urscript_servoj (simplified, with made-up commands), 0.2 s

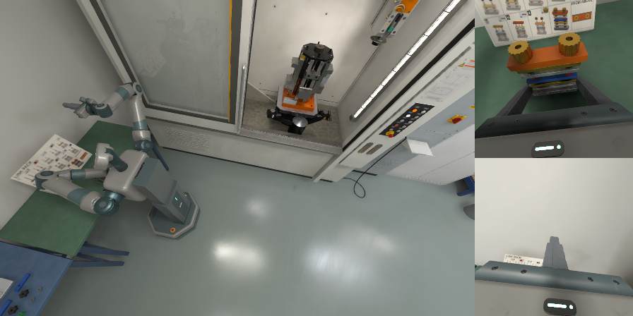R joints 153 53 -75 136 -104 97 80, 428 -238 673, 100 0 -5, 0 -100 0, 0. L joints 99 -7 -126 130 -139 95 145, 504 -48 23, 75 -2 -66, -4 -100 0, 110. Torso joints 686. Base. Camera -731 395 1460, 5 -52 -85, -98 -18 5
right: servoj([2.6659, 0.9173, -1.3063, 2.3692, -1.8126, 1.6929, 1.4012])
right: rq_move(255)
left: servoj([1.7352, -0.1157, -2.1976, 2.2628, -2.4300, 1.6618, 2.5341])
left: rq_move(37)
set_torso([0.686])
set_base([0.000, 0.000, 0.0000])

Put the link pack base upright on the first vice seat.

right: servoj([2.6696, 0.9167, -1.3042, 2.3717, -1.8091, 1.6955, 1.4035])
right: rq_move(254)
left: servoj([1.8251, -0.0904, -2.1154, 2.3194, -2.3474, 1.6724, 2.5143])
left: rq_move(86)
set_base([0.000, 0.000, -0.0003])
